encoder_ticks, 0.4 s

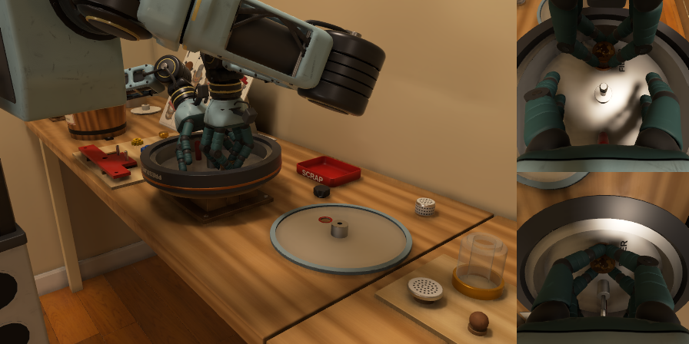R joints 63 34 -84 122 -114 94 93, 335 -65 897, 0 0 -100, -99 13 0, 0, tips 21 -3 127, 19 9 129, -19 14 130, -19 -14 131. L joints 18 37 -44 118 -108 69 -137, 343 0 894, -8 -71 -70, -99 11 0, 112, tips 19 66 131, 19 -66 131, -19 -66 131, -19 67 131. Torso joints 729. Base. Camera -185 -729 1202, 62 69 -36, 74 -67 -2
2760,2439,1096,3441,748,3115,3108,0,21,-3,127,19,9,129,-19,14,130,-19,-14,131,2255,2465,1550,3396,819,2837,494,112,19,66,131,19,-66,131,-19,-66,131,-19,67,131,729,0,0,2048

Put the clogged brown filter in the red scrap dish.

2776,2437,1116,3450,776,3136,3114,0,19,13,117,19,-23,106,-19,-24,104,-19,25,104,2246,2462,1542,3375,816,2825,473,112,19,66,131,19,-66,131,-19,-64,132,-19,66,131,728,0,0,2048
